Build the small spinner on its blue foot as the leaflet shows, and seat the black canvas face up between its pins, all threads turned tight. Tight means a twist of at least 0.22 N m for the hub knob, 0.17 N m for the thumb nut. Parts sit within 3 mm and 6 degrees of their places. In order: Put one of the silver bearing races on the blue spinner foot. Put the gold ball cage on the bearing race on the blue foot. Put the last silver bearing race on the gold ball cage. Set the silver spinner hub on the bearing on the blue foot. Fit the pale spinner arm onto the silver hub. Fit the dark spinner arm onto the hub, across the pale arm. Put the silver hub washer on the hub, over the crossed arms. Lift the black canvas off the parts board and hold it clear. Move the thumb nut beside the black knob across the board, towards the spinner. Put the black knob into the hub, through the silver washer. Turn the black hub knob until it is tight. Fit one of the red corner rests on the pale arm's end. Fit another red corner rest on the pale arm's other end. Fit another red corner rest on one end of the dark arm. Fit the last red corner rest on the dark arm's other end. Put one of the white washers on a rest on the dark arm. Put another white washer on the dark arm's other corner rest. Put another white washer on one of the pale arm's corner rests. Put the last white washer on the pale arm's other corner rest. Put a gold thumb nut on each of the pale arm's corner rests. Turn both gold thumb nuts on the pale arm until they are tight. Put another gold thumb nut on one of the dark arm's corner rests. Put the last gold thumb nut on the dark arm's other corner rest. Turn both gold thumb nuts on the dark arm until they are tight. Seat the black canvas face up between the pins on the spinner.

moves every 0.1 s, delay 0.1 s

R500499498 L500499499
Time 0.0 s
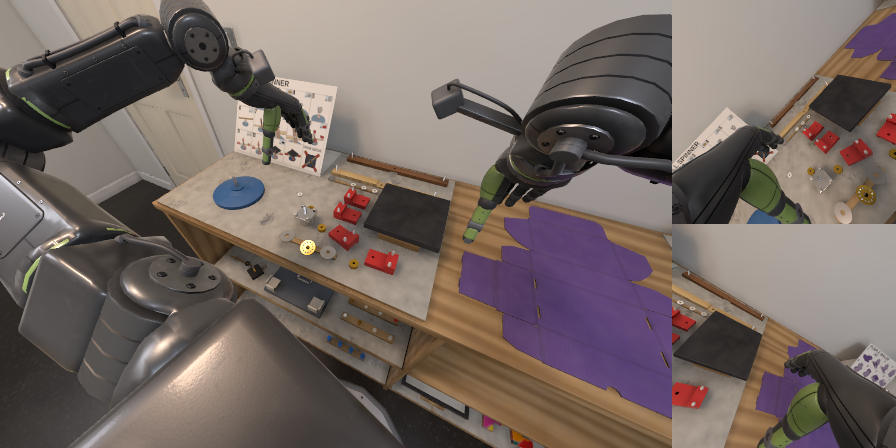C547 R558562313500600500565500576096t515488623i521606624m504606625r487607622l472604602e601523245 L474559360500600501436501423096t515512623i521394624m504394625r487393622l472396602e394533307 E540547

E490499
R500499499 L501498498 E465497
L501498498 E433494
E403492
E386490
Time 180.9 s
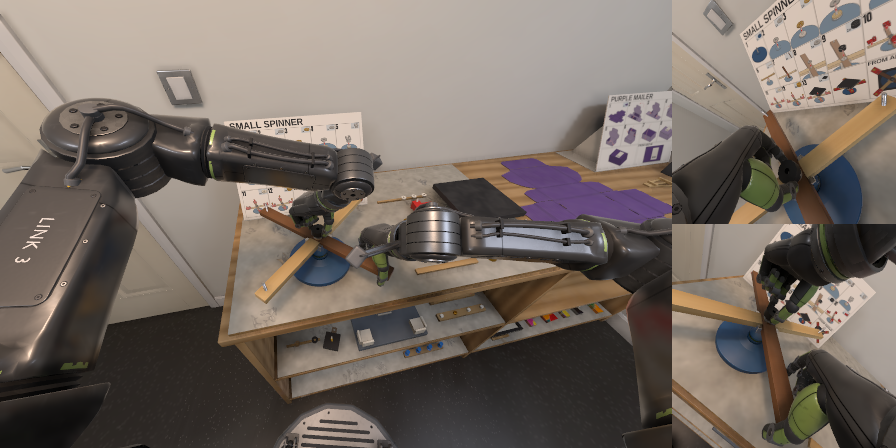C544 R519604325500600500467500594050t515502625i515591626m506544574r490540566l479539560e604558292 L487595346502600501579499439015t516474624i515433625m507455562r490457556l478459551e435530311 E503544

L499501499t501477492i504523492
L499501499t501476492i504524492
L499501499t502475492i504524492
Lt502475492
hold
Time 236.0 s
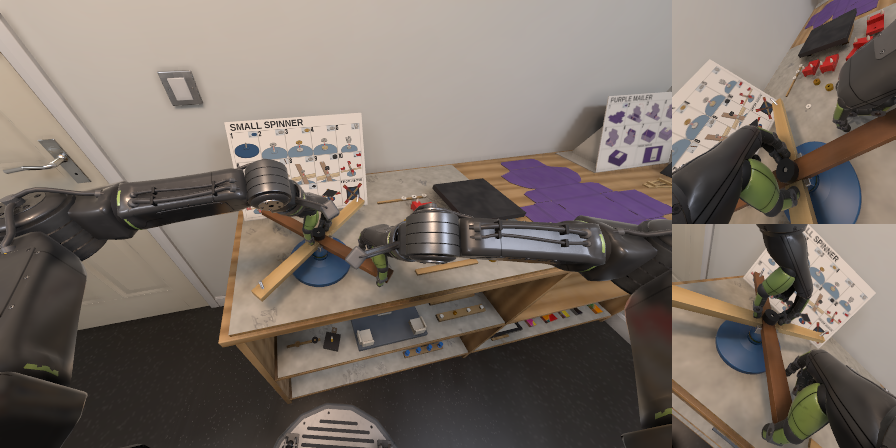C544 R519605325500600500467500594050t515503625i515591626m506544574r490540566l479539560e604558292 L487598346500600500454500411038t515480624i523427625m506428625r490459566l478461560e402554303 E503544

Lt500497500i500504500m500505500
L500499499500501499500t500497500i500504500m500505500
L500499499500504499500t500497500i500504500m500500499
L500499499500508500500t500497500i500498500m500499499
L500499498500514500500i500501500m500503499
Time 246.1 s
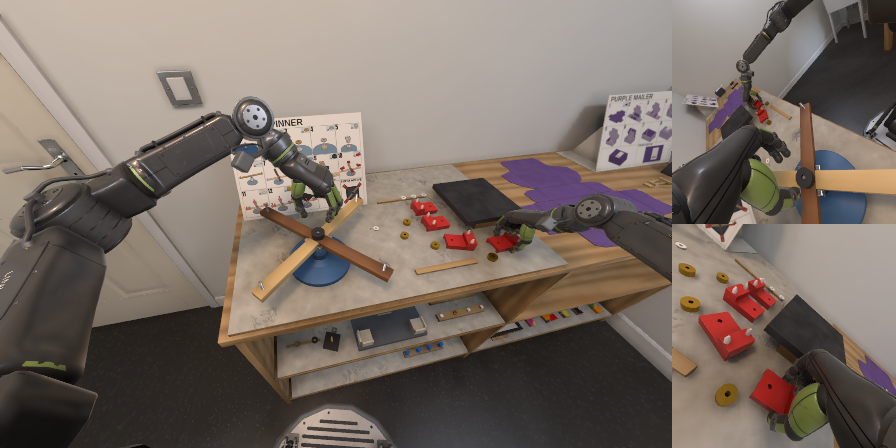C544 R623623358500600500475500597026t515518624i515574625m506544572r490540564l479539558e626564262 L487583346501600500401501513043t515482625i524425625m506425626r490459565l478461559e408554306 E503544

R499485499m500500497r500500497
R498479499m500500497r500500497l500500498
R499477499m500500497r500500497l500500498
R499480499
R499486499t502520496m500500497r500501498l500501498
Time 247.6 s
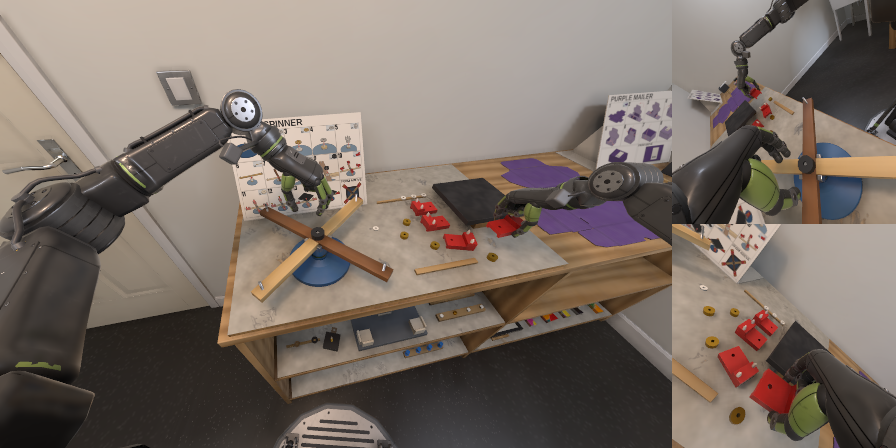C544 R610602355500600500469500595026t515518624i515573625m506545563r490542556l478542551e628558259 L481581350501600500400501509043t515482625i524425625m506425626r490459565l478461559e406554306 E503544

R441478483499491500500e499494503 L488505507
R440482483499491501500e497492509 L495504503501499500500
R439485483499491501500
R439487482499490500500
R439488481499490500500
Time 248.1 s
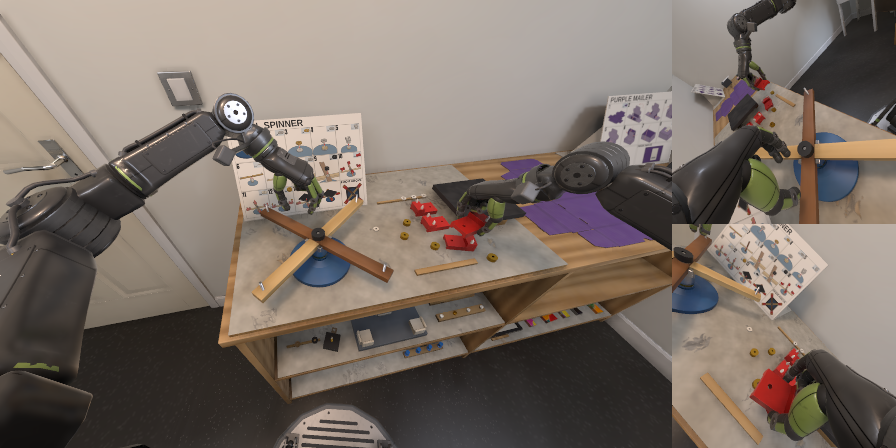C544 R577593346500600499454501589026t515518624i515573625m506545563r490542556l478542551e627555260 L476584353500600501400500507043t515482625i524425625m506425626r490459565l478461559e404555305 E503544

R438490481499490500500
R438491482499489500500
R437492482499489500500e482496532 L499499499
R438493482500490500500e478493532
R438495481500490500500e474495534
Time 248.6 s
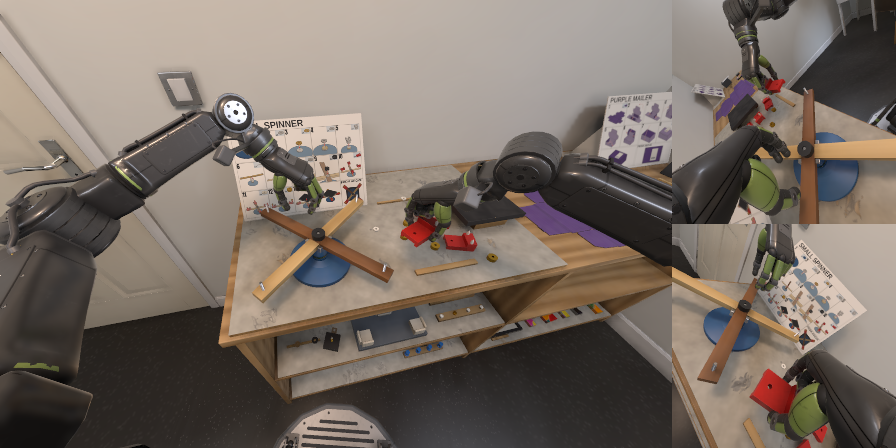C544 R544588337501600498437503578026t515518624i515573625m506545563r490542556l478542551e620554274 L476584353500600501400500507043t515482625i524425625m506425626r490459565l478461559e404555304 E503544

R438496481499490500500e470495535
R438496482499490501500
R437497482500490501500
R438498482500491500500
R438500481499492500500
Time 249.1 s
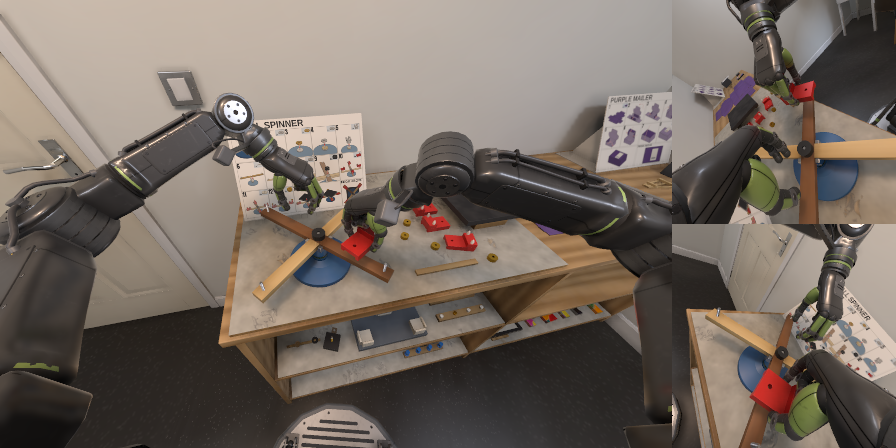C544 R509587327502600497424503565026t515518624i515573625m506545563r490542556l478542551e603551293 L476584353500600501400500507043t515482625i524425625m506425626r490459565l478461559e404555304 E503544

R439501481500493500500e451494526
R439502481500493501500e447493522
R442503482500494501500e446498518
R448505484t501520496r500501499e449502513
R459507487500499500500e459501508
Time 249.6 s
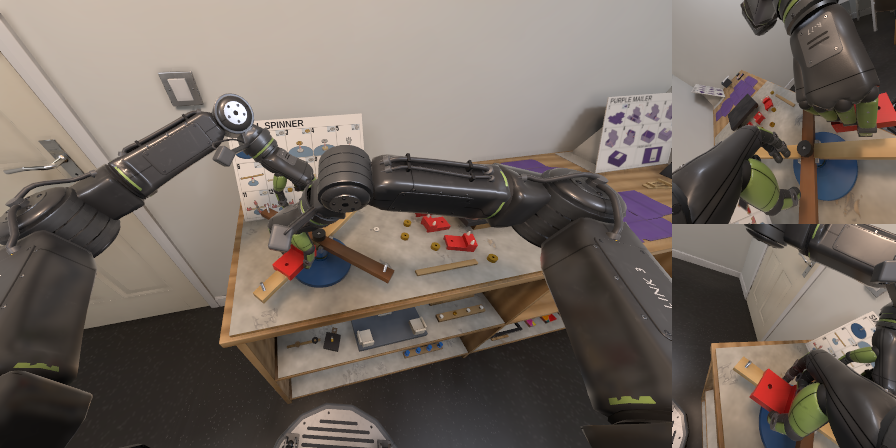C544 R477589318503600496416504555026t515518624i515573625m506545563r490542556l478542551e575549307 L477584353500600501400500507043t515482625i524425625m506425626r490459565l478461559e405555304 E503544

R471507491
R486502495
hold
R502499499
hold
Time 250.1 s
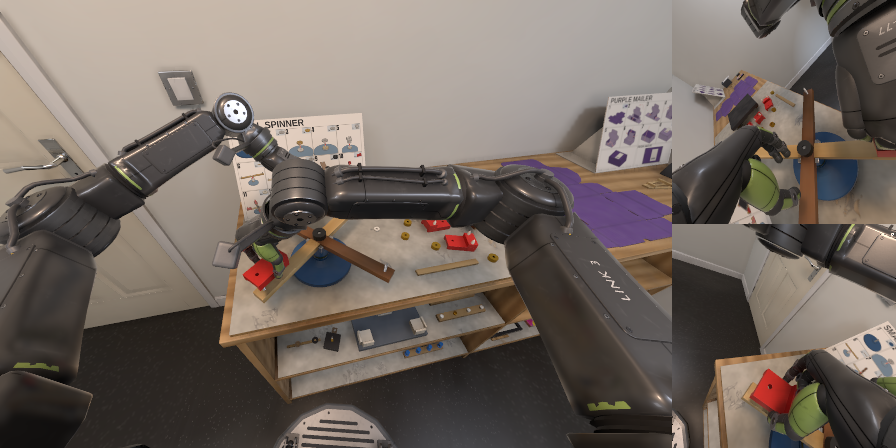C544 R466591315503600496416504554026t515518624i515573625m506545563r490543556l478542551e561549309 L477584353500600501400500507043t515482625i524425625m506425626r490459565l478461559e405555304 E503544

hold
hold
R502499499
hold
hold
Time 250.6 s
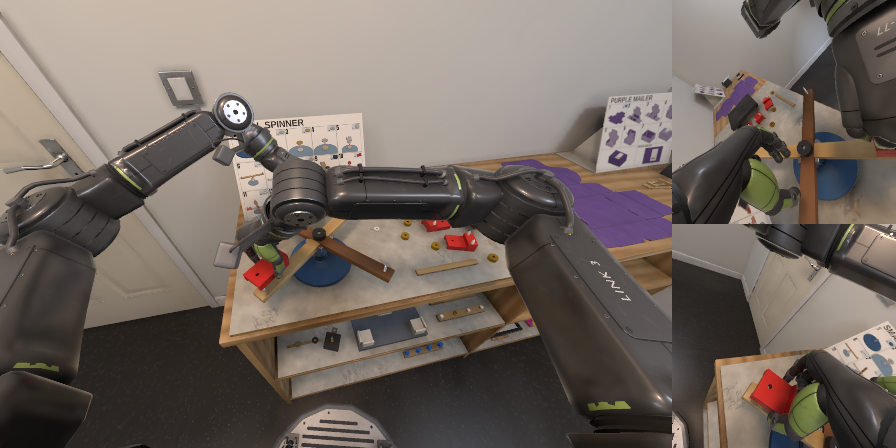C544 R466591315503600496416504554026t515518624i515573625m506545563r490543556l478542551e561549309 L477584353500600501400500507043t515482625i524425625m506425626r490459565l478461559e405555304 E503544

hold
R501503498501500500500
R500507498
R500507498
R501505498
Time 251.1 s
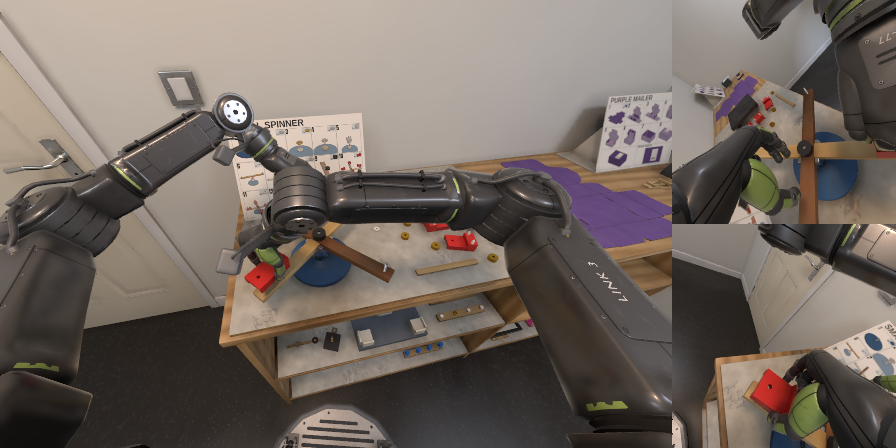C544 R466593315503600497416504554026t515518624i515573625m506545563r490543556l478542551e561550309 L477584353500600501400500507043t515482625i524425625m506425626r490459565l478461559e405555304 E503544

R501503498
R501502499
R502502499
R502502500
hold
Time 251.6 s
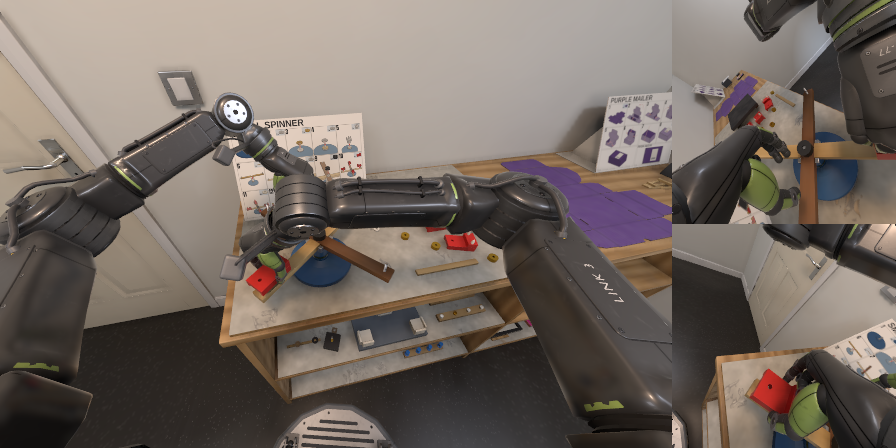C544 R466595315503600497416504554026t515518624i515573625m506545563r490543556l478542551e562551309 L477584353500600501400500507043t515482625i524425625m506425626r490459565l478461559e405555304 E503544

hold
hold
R501503499
R501507498
R501508498500501500500t500520496
R501507499
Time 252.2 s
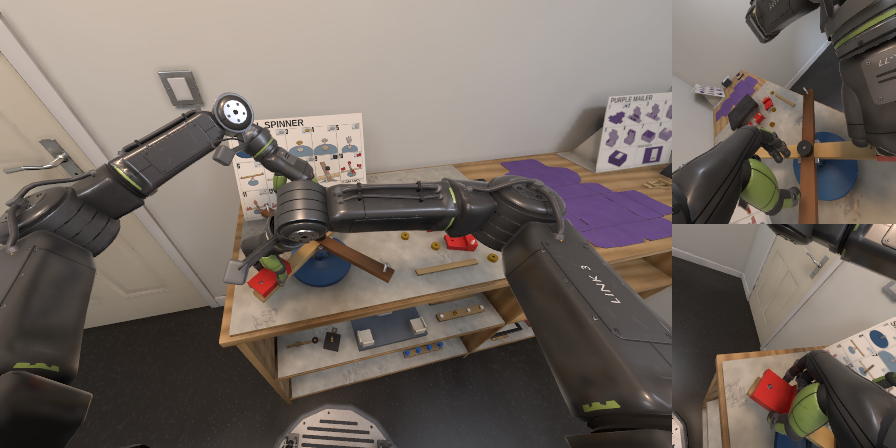C544 R466598315503600497416504554026t515518624i515573625m506545563r490543556l478542551e562553309 L477584353500600501400500507043t515482625i524425625m506425626r490459565l478461559e405555304 E503544

R501506499
R501506499
R501504499
hold
R501500499
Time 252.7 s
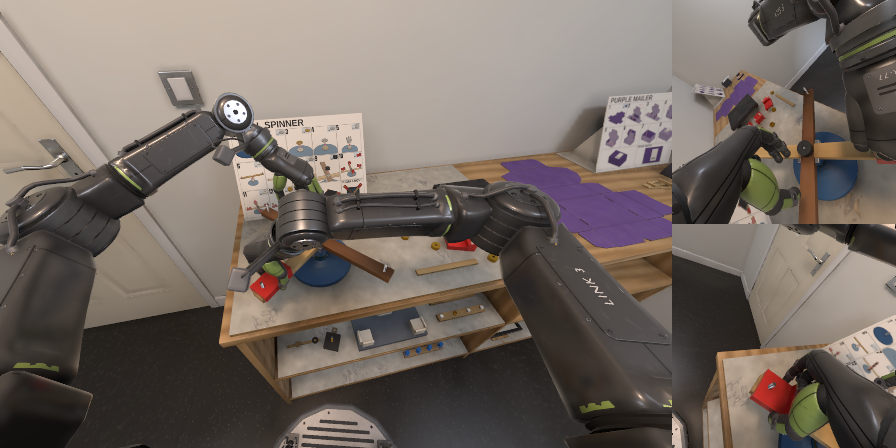C544 R466601315503600497417504555026t514518624i515573625m506545563r490543556l478542551e562555309 L477584353500600501400500507043t515482625i524425625m506425626r490459565l478461559e405555304 E503544

hold
R501499499
hold
Rt501516497i502485497
Rt501505499i501495499
Rt500499500i500501500
Rt500497500i500503500
Rt500495500i500505500
Rt500492500i500509500m500499505r500498504l500499504
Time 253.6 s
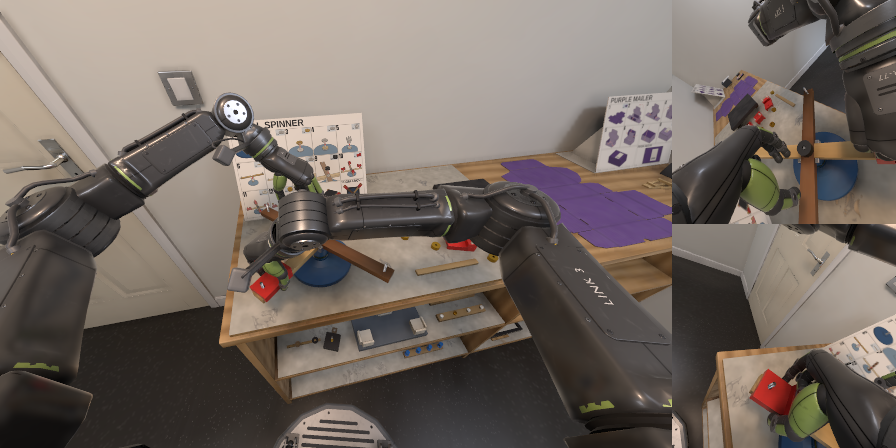C544 R466602315503600497417504555030t514516624i515576625m506545563r490543556l478542551e562555309 L477584353500600501400500507043t515482625i524425625m506425626r490459565l478461559e405555304 E503544

Rt500495500i500507500m500498507l500499503
Rt501498500i500503500m500498508r500498507l501498506
Rm500500506l500500503
R501497499m500501504r500500504l500500503
R501493499r500500502l500500502
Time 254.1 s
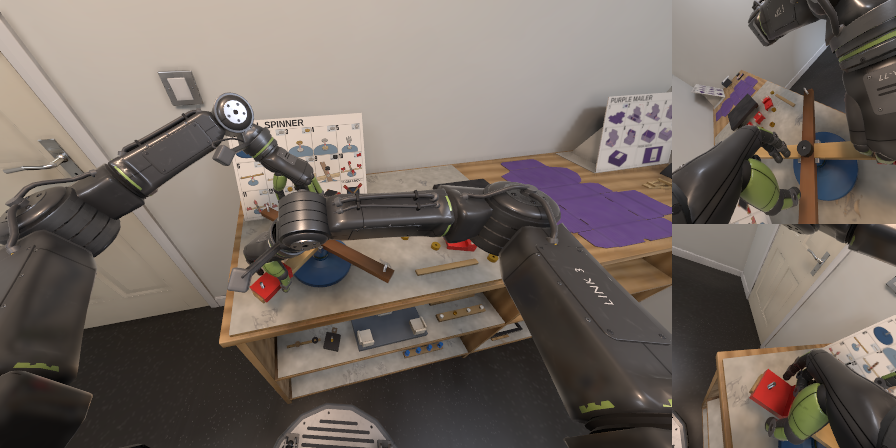C544 R466601315503600497417504555038t515510624i515583625m506543572r490540563l478540556e562555309 L477584353500600501400500507043t515482625i524425625m506425626r490459565l478461559e405555304 E503544

R501484499r500500502
R503474498m500500501r500500502
R513465496501502500500l501500501
R526462497501505500500e522477496
R541466504500507501500e535481492
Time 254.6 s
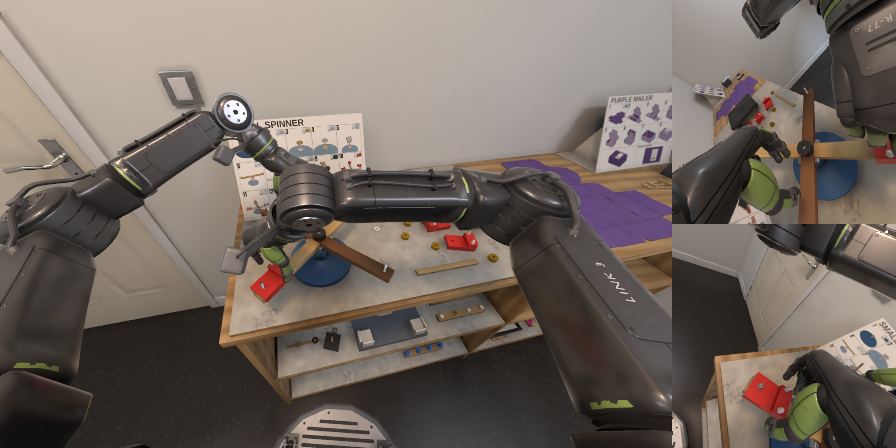C544 R470589314503600498418504557038t515510624i515583625m506544574r490541566l479540559e564550309 L477584353500600501400500507043t515482625i524425625m506425626r490459565l478461559e405555304 E503544

R551474513500508501500l500499501e546489488
R556482520500509500500e548497485
R556487524500510500500e546499482
R555491526500510500500 L500499499
R555494526500511500500
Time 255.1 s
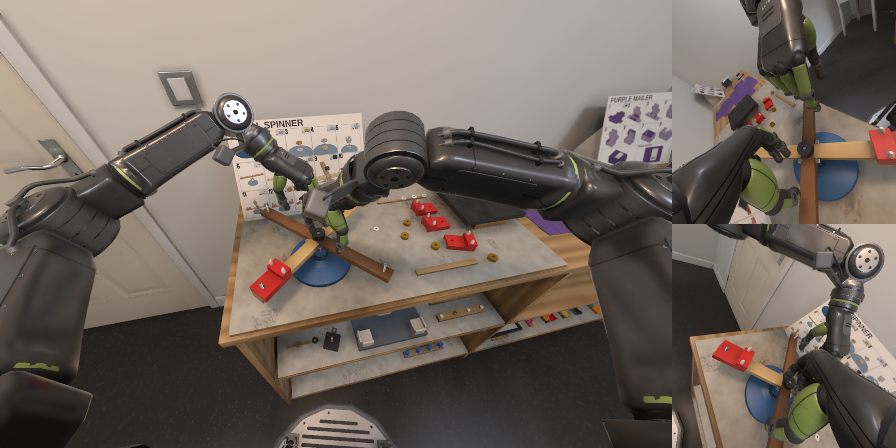C544 R497578324501600498429502570038t515510624i515583625m506544574r490541566l479539560e587544302 L476584353500600501400500507043t515482625i524425625m506425626r490459565l478461559e405555304 E503544

R555497527500512500500
R554499529501511499500
R554501530501511499500
R553504530501512500500e525506479
R552506530501512500500e519505482
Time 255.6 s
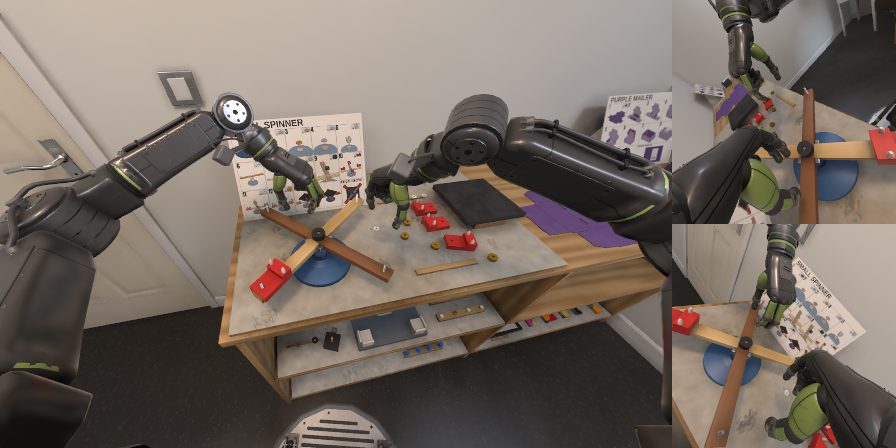C544 R527578340500600498445502584038t515510624i515583625m506544574r490541566l479539560e606548290 L476584353500600501400500507043t515482625i524425625m506425626r490459565l478461559e404555304 E503544

R551508531501512500500e516505484
R550511531501511500500
R549513532501511500500
R547518532501510500500
R545521533501510499500
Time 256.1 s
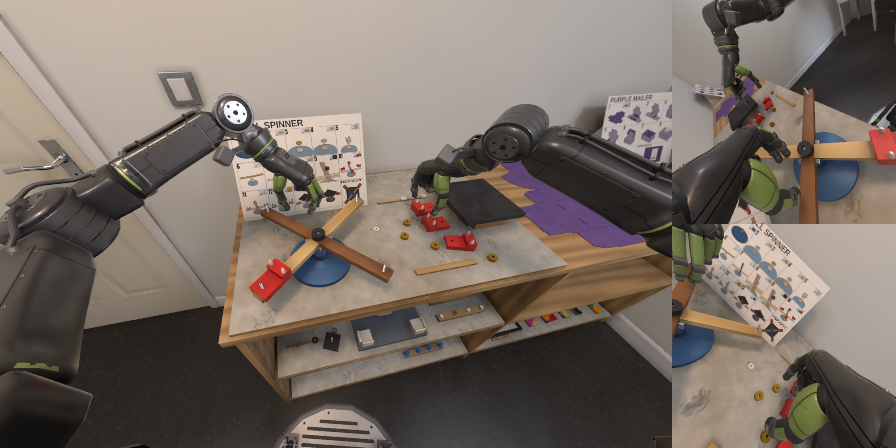C544 R555584357500600499465501594038t515510624i515583625m506544574r490541566l479539560e615551281 L476584353500600501400500507043t515482625i524425625m506425626r490459565l478461559e404555304 E503544

R543526533501509499500
R538531532501508500500
R531536529501507500500
R522538525501505499500e491514509
R511534518e491512508
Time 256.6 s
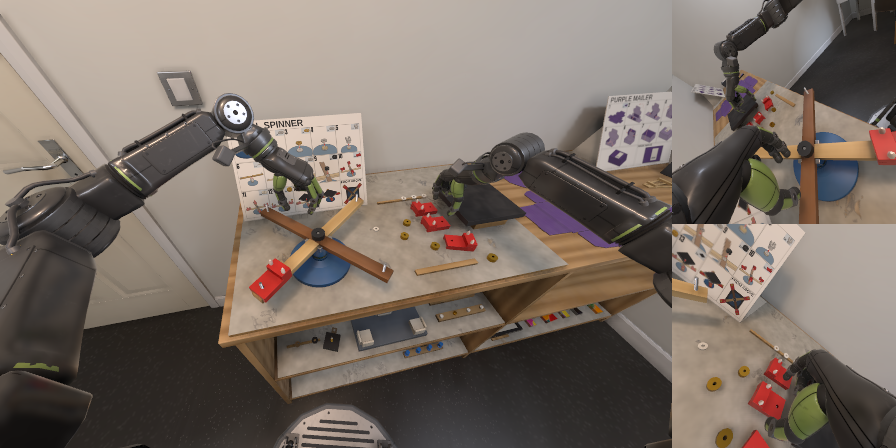C544 R576602375500600499479501598038t515510624i515583625m506544574r490541566l479539560e614558282 L476584353500600501400500507043t515482625i524425625m506425626r490459565l478461559e404555304 E503544

R503526511e492511507
R499514505e494506506
hold
hold
hold
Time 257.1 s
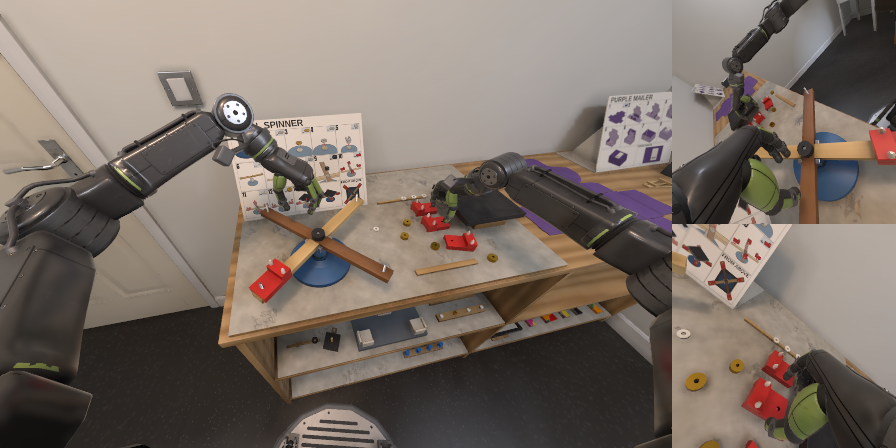C544 R579611379501600500480500598038t515510624i515583625m506544574r490541566l479539560e611562285 L476584353500600501400500507043t515482625i524425625m506425626r490459565l478461559e404555304 E503544

hold
hold
R498498499
hold
R498498499
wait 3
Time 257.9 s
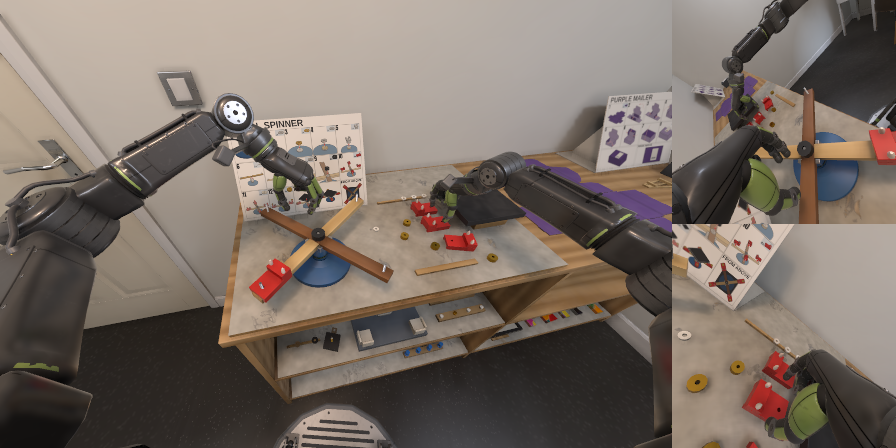C544 R578611379501600500480500598038t515510624i515583625m506544574r490541566l479539560e611562285 L476584353500600501400500507043t515482625i524425625m506425626r490459565l478461559e404555304 E503544

R500508498
R500517498
R500521498500500501500
R500518499
R500514499500500500500
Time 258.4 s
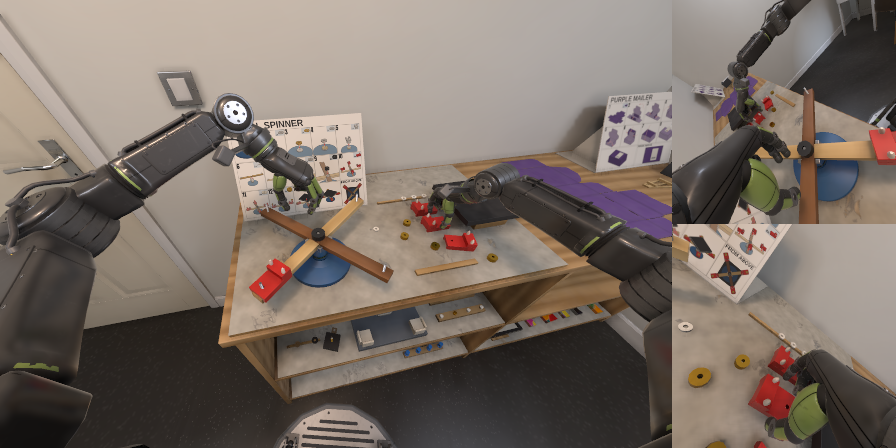C544 R578619379500600500480500598038t515510624i515583625m506544574r490541566l479539560e611565284 L476584353500600501400500507043t515482625i524425625m506425626r490459565l478461559e404555304 E503544

R500511499
R500507499
R499504499
hold
hold
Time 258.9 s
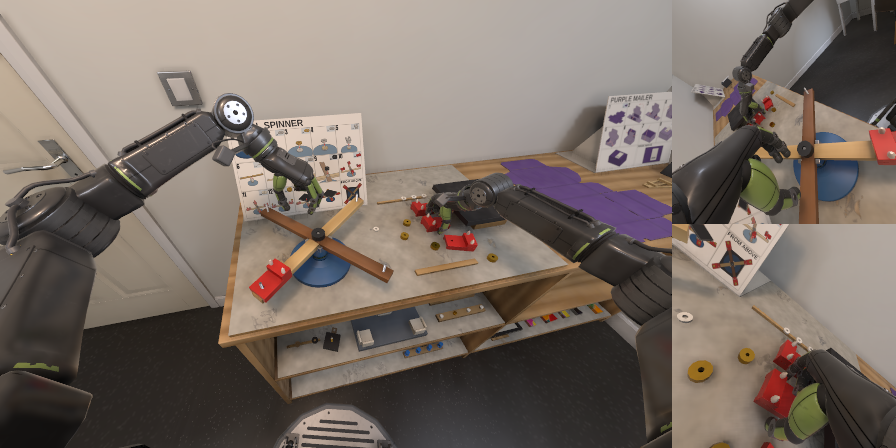C544 R578624379500600500480500598038t515510624i515583625m506544574r490541566l479539560e610568285 L476584353500600501400500507043t515482625i524425625m506425626r490459565l478461559e404555304 E503544

hold
Rt500505500i500494500
hold
Rt500505500i500495500
Rt500504500i500495500
R500499499t500503500i500495500
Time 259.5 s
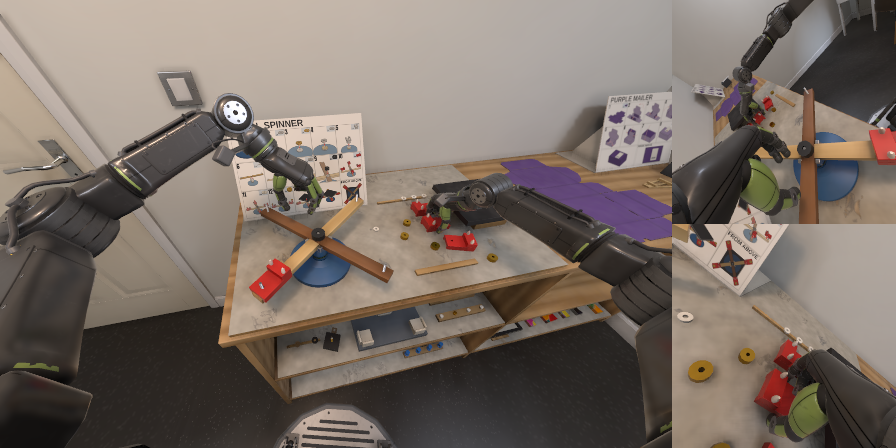C544 R578624379500600500480500598030t515515624i515577625m506544574r490541566l479539560e610568285 L476584353500600501400500507043t515482625i524425625m506425626r490459565l478461559e404555304 E503544

Rt500503500i500495500
Ri501497500
Rt500511499i501490499m500500498r500500498l500501498
Rt501518497i502483497m500500497r500500497l501500497
Rt501520496i502481496m500500497l501501497
R499497499t502522496i503479495m500500497r500500497l501501497
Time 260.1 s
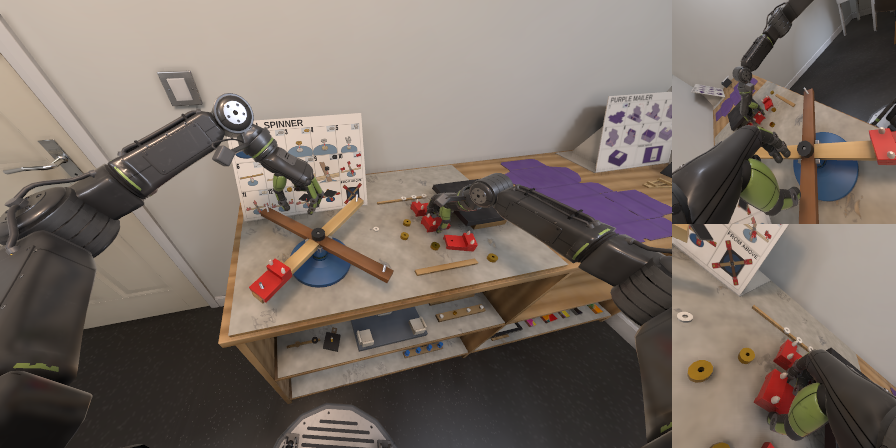C544 R578624379500600500480500598026t515518624i515574626m506544572r490541564l479539558e610568285 L476584353500600501400500507043t515482625i524425625m506425626r490459565l478461559e404555304 E503544

R499493499m500500497r500500497
R500486499i502479495m500500497l500500498
R500478499t502521495m500500497r500500497l500500498
R499476499
R499480499m500500497r500501497l500501498
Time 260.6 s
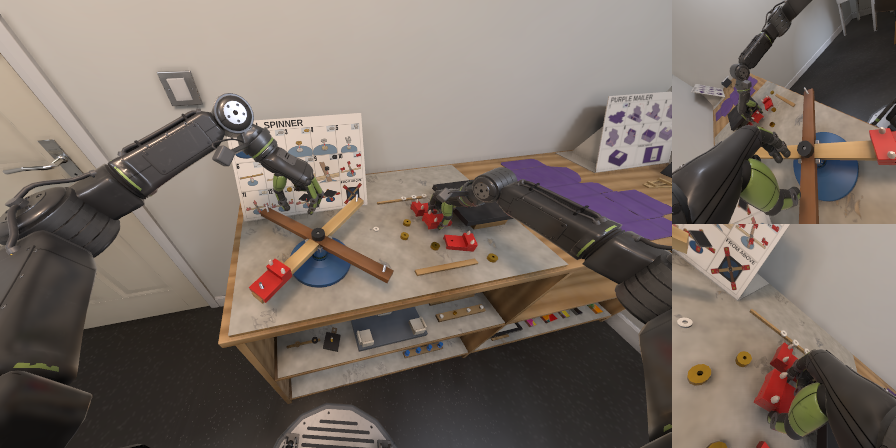C544 R578619379500600500480500598025t515518625i515574626m506544568r490541560l479540554e611566284 L476584353500600501400500507043t515482625i524425625m506425626r490459565l478461559e404555304 E503544

R500487499
Rm500500497r499501498l500501498
hold
R499499498
Rm500501499r500501499
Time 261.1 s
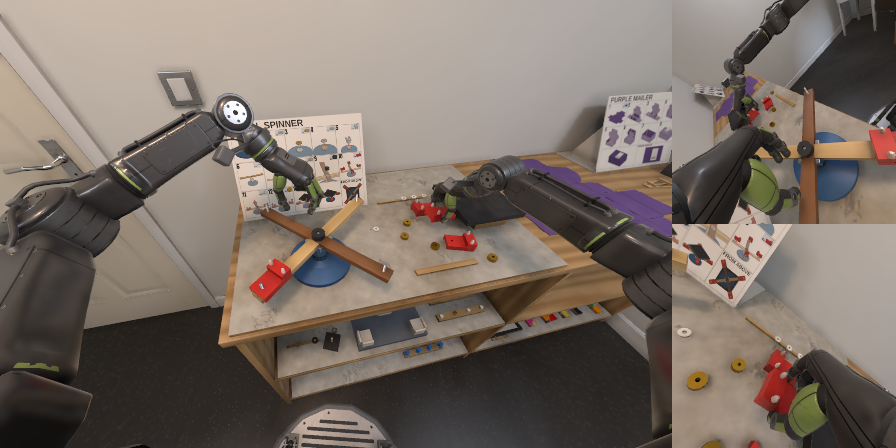C544 R578613379500600500480500598025t515519624i515574625m506544564r490542557l478541551e611564284 L476584353500600501400500507043t515482625i524425625m506425626r490459565l478461559e404555304 E503544

hold
hold
R499484499e499491503
R499471499e500485502
R499468499
R499474499
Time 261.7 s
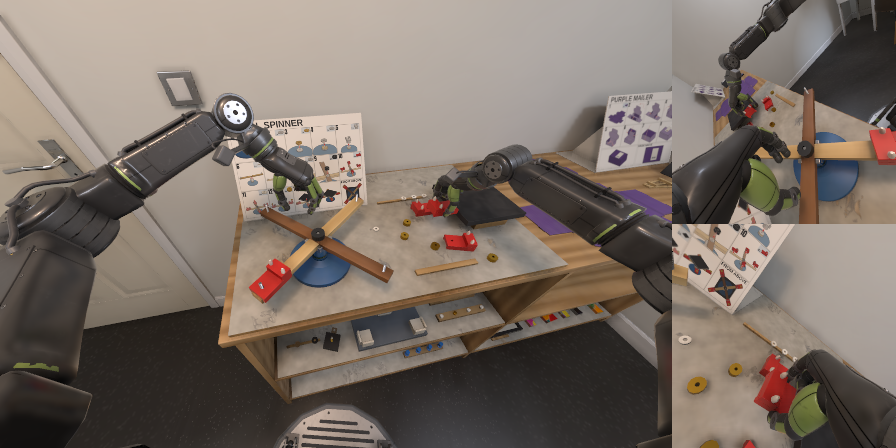C544 R578606379500600500480500598025t515519624i515574625m506545563r490542556l478541551e611561284 L476584353500600501400500507043t515482625i524425625m506425626r490459565l478461559e404555304 E503544

R499485499
R500495499
hold
hold
hold
R499498499 B501495500
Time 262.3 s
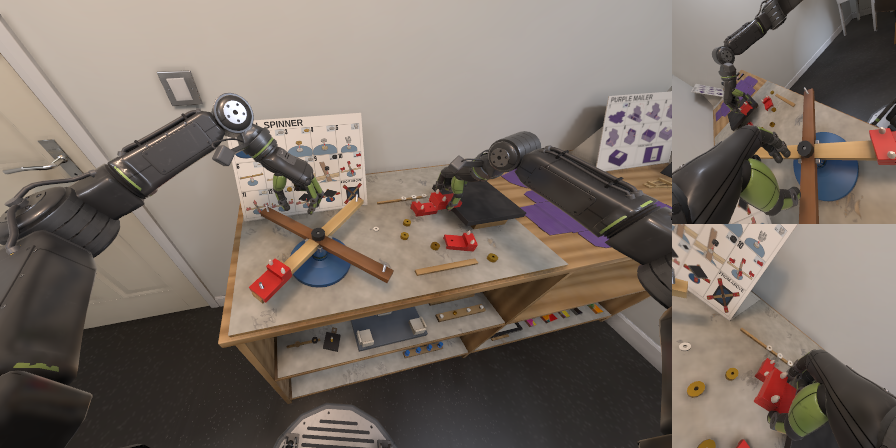C544 R578601379500600500480500598025t515519624i515574625m506545563r490542556l478541551e611558285 L476584353500600501400500507043t515482625i524425625m506425626r490459565l478461559e404555304 E503544

B504487500
B506477500
B508468500
B511459499
B513453499
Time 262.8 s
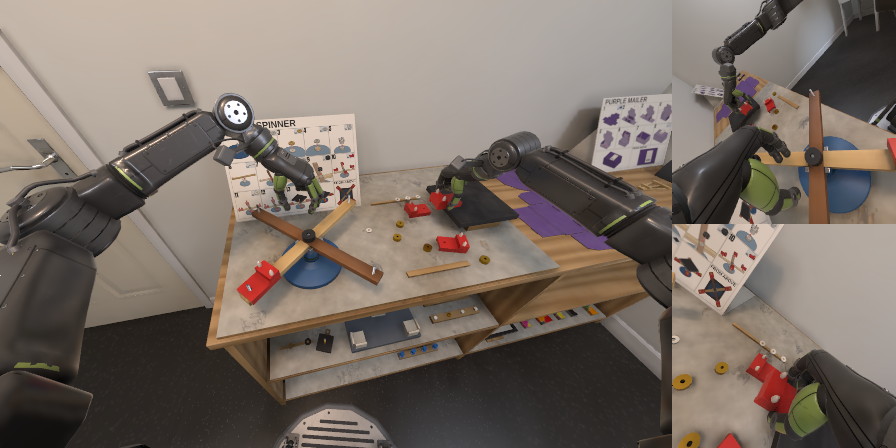C544 R579600379500600500480500598025t515519624i515574625m506545563r490542556l478541551e613558285 L477584353501600501400500507043t515482625i524425625m506425626r490459565l478461559e406555305 E503544

B514447499
B514444500
B515441500
B516438499
B517438499
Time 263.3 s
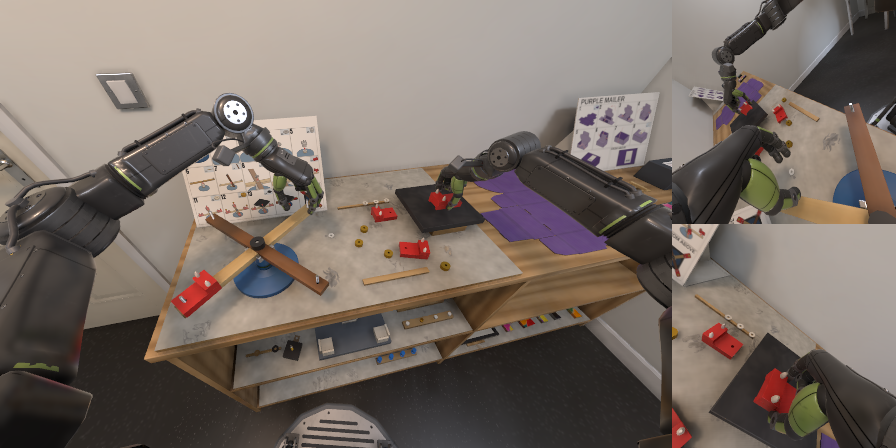C544 R578601379500600500480500598025t515519624i515574625m506545563r490542556l478541551e611558285 L476584353500600501400500507043t515482625i524425625m506425626r490459565l478461559e404555304 E503544

B516440499
B515442500
B514446500
B513453500
B511460499
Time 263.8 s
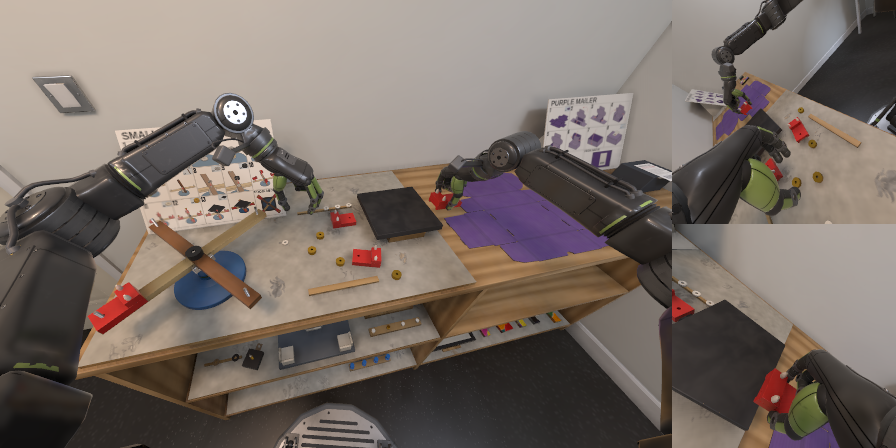C544 R578601379500600500480500598025t515519624i515574625m506545563r490542556l478541551e610558285 L476584353500600501400500507043t515482625i524425625m506425626r490459565l478461559e403555304 E503544

B509467499
B506476500
B504485500
hold
hold
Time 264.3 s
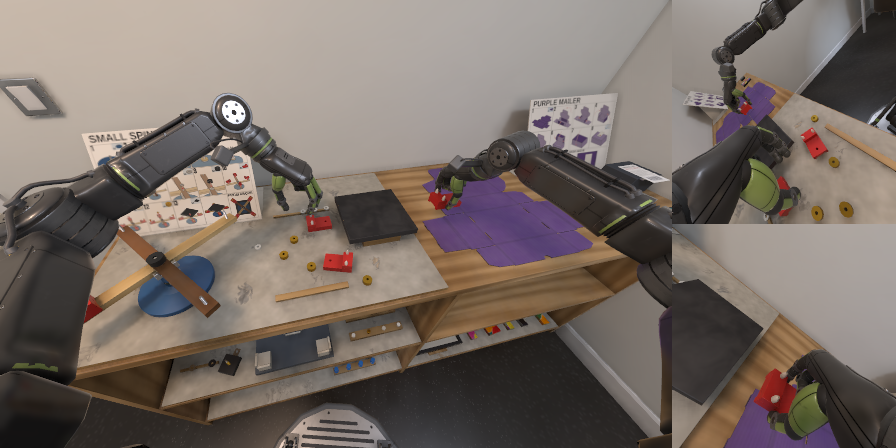C544 R577601379500600500480500598025t515519624i515574625m506545563r490542556l478541551e610558285 L475584353500600501400500507043t515482625i524425625m506425626r490459565l478461559e402555304 E503544

hold
hold
hold
hold
hold
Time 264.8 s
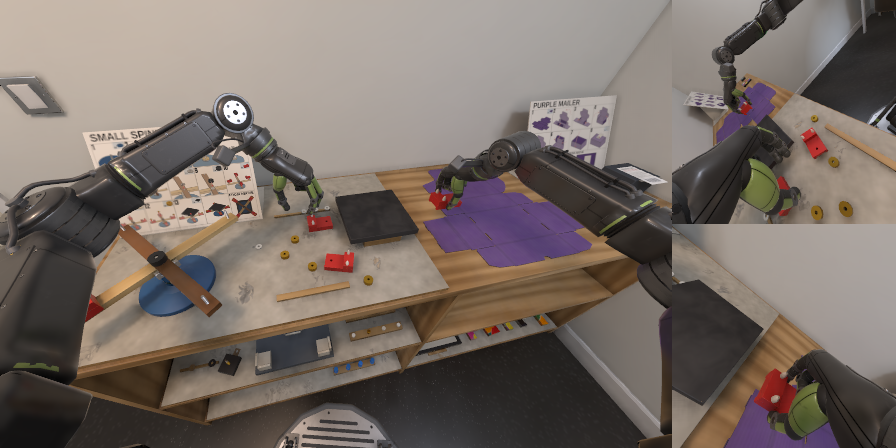C544 R578600379500600500480500598025t515519624i515574625m506545563r490542556l478541551e612558285 L476584353500600501400500507043t515482625i524425625m506425626r490459565l478461559e405555304 E503544

hold
hold
hold
Lt500503500i499496501m500504498
Lt500512501i497486502m499518487
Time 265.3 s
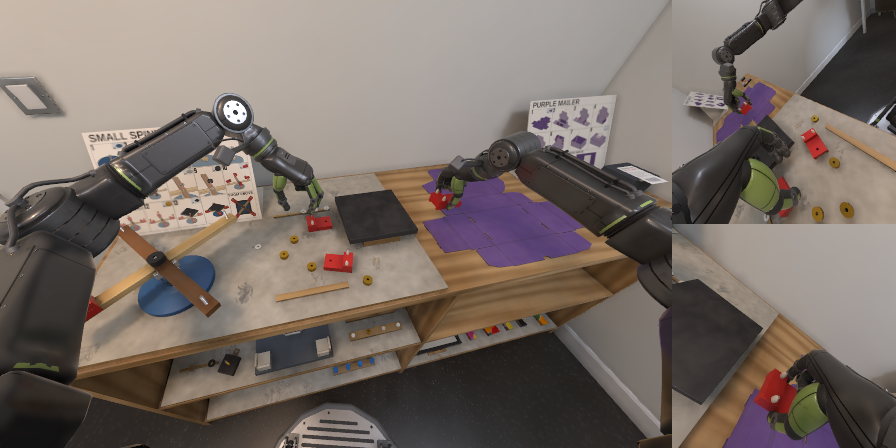C544 R578601379500600500480500598025t515519624i515574625m506545563r490542556l478541551e611558285 L476584353500600501400500507043t515482625i524425625m506425626r490459565l478461559e404555304 E503544

Lt500522500i495479501m499530468
Lt500525498i494476497m500525458
Lt500519497i494484496m501512465
Lm501502485
Lm501501494
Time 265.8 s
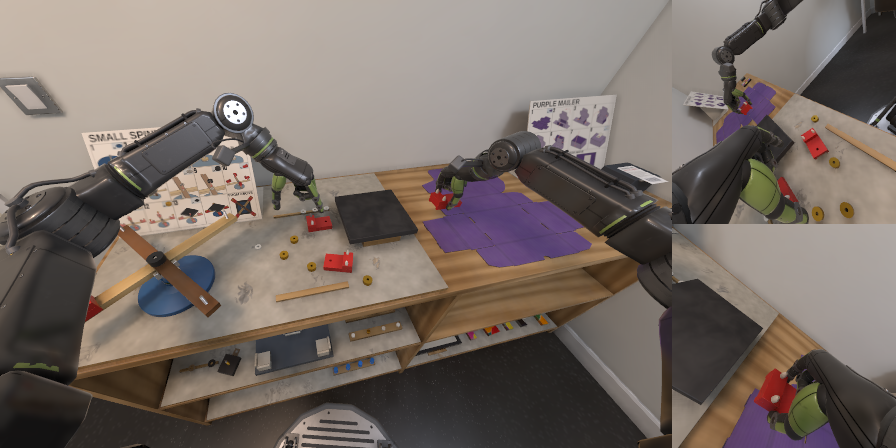C544 R578601379500600500480500598025t515519624i515574625m506545563r490542556l478541551e611558285 L476584353500600501400500507067t515508624i517397625m505456582r490459565l478461559e404555304 E503544

Lm500500497
hold
Lm500500498
hold
L502499498500498500500t500487502i500512502
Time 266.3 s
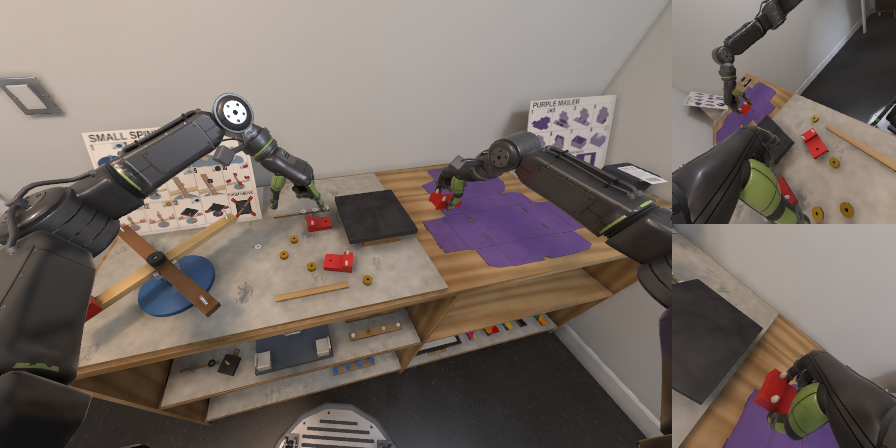C544 R578601379500600500480500598025t515519624i515574625m506545563r490542556l478541551e611558285 L476584353500600501400500507072t515512623i515394624m506456575r490459565l478461559e404555304 E503544

L511500494500490500500t500482502i500518502
L520500489500480500500i500516501
L524502487500472500500t500489500i500511500
L525506487500467500500t500497500i500503500
L523509487500465499500t501488500i501512500m500500498r500500499l501500498
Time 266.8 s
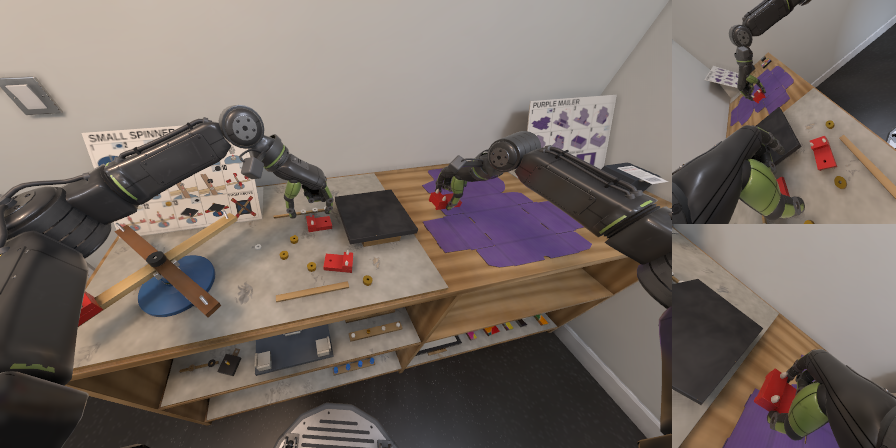C544 R578601379500600500480500598025t515519624i515574625m506545563r490542556l478541551e611558285 L485585349499600500403499474043t515493625i515415625m506457574r490459565l478461559e402554303 E503544

L521512489500464499500t500496500i500504500m500500499r500501500l501500500
Rt500521495 L518515490500464499500t501487499i501513499m500500498r500500499l500500499e508493505
L516517491500464499500t500503500i499495500m500500501r500500501l500500501e516495509
L514520493500465500500t500504500r500500501e521502512
L512524494500465500500e527507514
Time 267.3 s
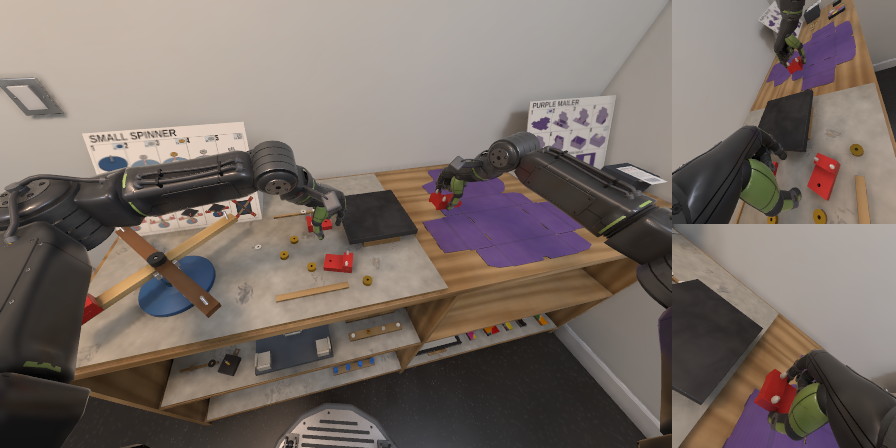C544 R578601379500600500480500598025t514519624i515574625m506545563r490542556l478541551e611558285 L496594344500600500440500420031t515485625i515422626m506457573r490460565l479461559e405551305 E503544

L510525494501466500500e530509514
L509526495501470499500e530511513
L507524496500479499500
L504521497500488500500
Rt503521496 L501511498
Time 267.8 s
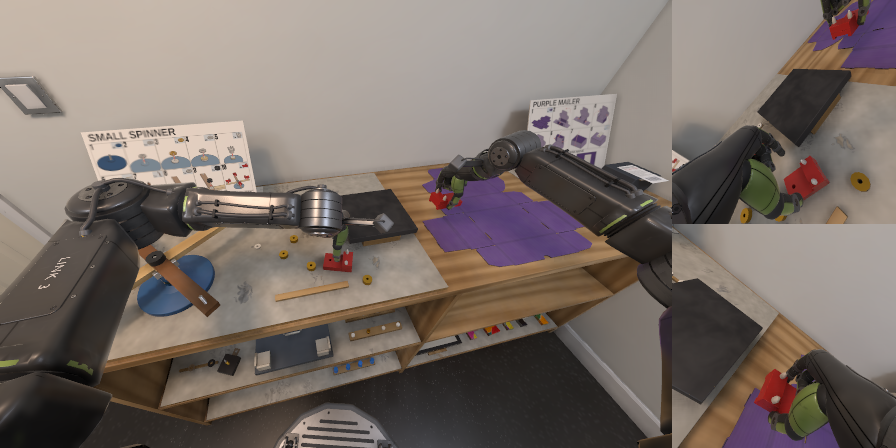C544 R578600379500600500480500598025t514519624i515574625m506545563r490542556l478541551e611558285 L501607342501600501487501401038t515489625i515417626m506457574r490460566l479461559e419555311 E503544

L499503498500499500500
hold
hold
L500508499
L500517499
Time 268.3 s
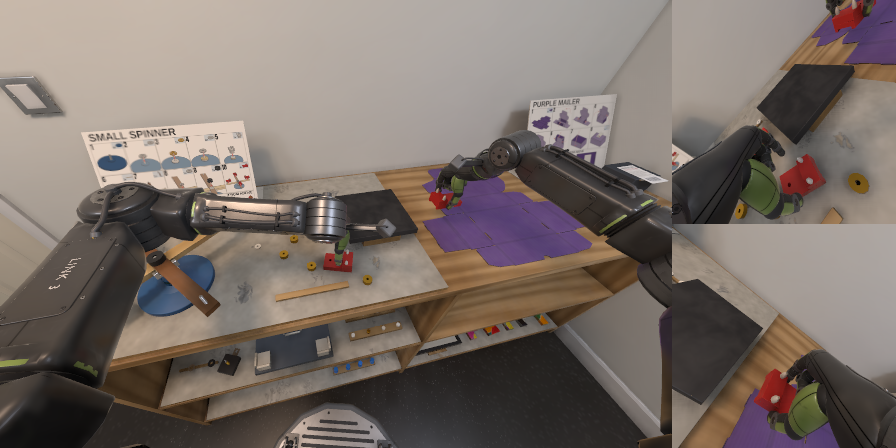C544 R578600379500600500480500598026t515518624i515574625m506545563r490542556l478541551e611558285 L501609342500600501490501401038t515489625i515417626m506457574r490460566l479461559e421557312 E503544

L499521498
L499519498
L499515499
L499512499
L499508499
